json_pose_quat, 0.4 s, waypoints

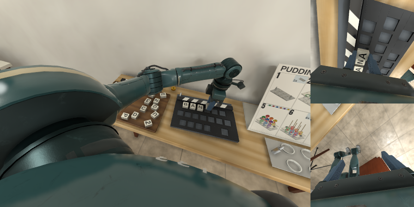R 307 -300 246, 0 1 -100, 0 -100 -1, 110. L 566 149 56, 0 3 -100, -88 -48 -1, 33. Base. Head 45 47. Camera 86 56 507, 48 48 -74, 70 -71 0
{"right": {"position": [0.307, -0.300, 0.246], "rotation": [0.003, -1.000, 0.000, -0.001], "gripper": 0.110}, "left": {"position": [0.566, 0.149, 0.056], "rotation": [0.011, -0.861, 0.509, 0.009], "gripper": 0.033}, "base": [0.000, 0.000, 0.000], "head": [0.782, 0.826]}

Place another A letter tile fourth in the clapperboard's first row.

{"left": {"position": [0.566, 0.148, 0.051], "rotation": [0.011, -0.860, 0.511, 0.009], "gripper": 0.028}}
